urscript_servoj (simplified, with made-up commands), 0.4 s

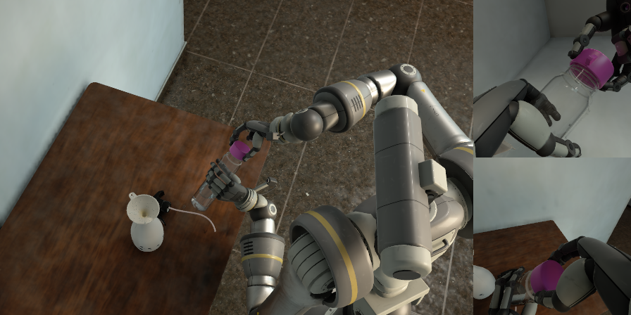R joints 97 14 -83 117 -133 73 -65, 495 180 1042, -13 58 -81, 99 8 -10, 40, tips 13 14 104, 20 66 105, 5 68 106, -9 36 47, -18 36 43. L joints 8 18 -24 108 61 79 -32, 508 245 987, 90 33 27, 41 -50 -76, 32, tips 19 2 104, 16 -45 104, 4 -41 94, -9 -36 93, -19 -38 88. Torso joints 216. Camera -105 576 2242, 42 -27 -86, -44 -90 7
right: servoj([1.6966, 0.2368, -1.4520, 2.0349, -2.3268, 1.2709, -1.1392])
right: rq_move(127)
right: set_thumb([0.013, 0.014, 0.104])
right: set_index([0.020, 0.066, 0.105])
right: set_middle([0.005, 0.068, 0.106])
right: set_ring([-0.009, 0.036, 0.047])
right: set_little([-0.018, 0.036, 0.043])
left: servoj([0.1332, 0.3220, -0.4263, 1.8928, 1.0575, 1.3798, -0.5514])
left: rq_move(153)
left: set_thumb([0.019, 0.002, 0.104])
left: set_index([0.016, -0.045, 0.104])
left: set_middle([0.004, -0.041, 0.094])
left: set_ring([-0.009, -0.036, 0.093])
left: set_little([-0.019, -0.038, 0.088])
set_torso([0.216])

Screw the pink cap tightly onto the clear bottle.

right: servoj([1.6942, 0.2296, -1.4577, 2.0277, -2.3327, 1.2720, -1.1371])
right: rq_move(174)
right: set_thumb([0.017, 0.058, 0.084])
right: set_index([0.017, 0.042, 0.099])
right: set_middle([0.005, 0.045, 0.098])
left: servoj([0.1336, 0.3213, -0.4253, 1.8934, 1.0584, 1.3774, -0.5558])
left: rq_move(201)
left: set_thumb([0.010, -0.003, 0.104])
left: set_index([0.016, -0.033, 0.099])
left: set_middle([0.005, -0.032, 0.086])
left: set_ring([-0.007, -0.025, 0.082])
left: set_little([-0.016, -0.033, 0.085])
